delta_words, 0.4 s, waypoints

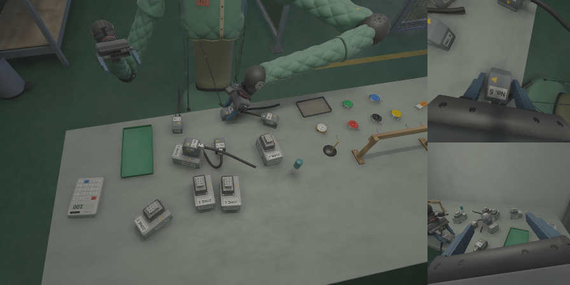R -333 607 710, 51 10 -85, -84 -17 -52, 110. L 56 845 689, -49 86 -12, -23 0 97, 56. Camera 875, 0 85 53, 100 1 0

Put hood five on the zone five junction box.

R right 0 tipaway 0 L down 4 tipaway 0 close 24
